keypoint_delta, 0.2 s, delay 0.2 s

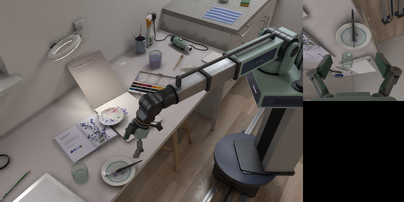R -94 911 713, -38 91 -18, 43 0 -90, 96. Base. Camera 1056, 0 67 74, 100 1 0

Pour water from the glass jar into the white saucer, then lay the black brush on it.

R503496502498498498498498498 B500500500
